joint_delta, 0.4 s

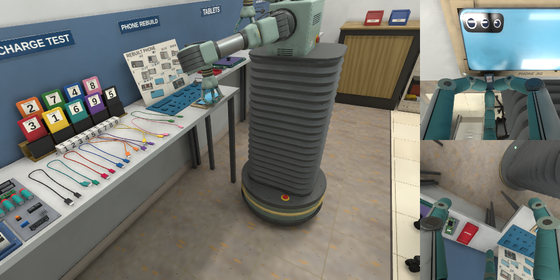R joints 107 54 -81 124 -115 128 117, 377 -246 1083, 0 0 -100, 0 100 0, 142, tips 0 -82 147, 71 41 147, -71 41 147. L joints 74 58 -95 127 -131 99 -21, 335 264 819, -14 -1 -99, 49 -87 -7, 13, tips 0 16 132, 12 -8 132, -11 -7 131. Torso joints 351. Base. Camera -293 1200 1310, 49 -68 -54, -84 -54 -8

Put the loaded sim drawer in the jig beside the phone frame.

R500500500501500500500500t500500500i500500500m500500500 L496500500494501494497487t500498499i498503498m501500500 B500500500
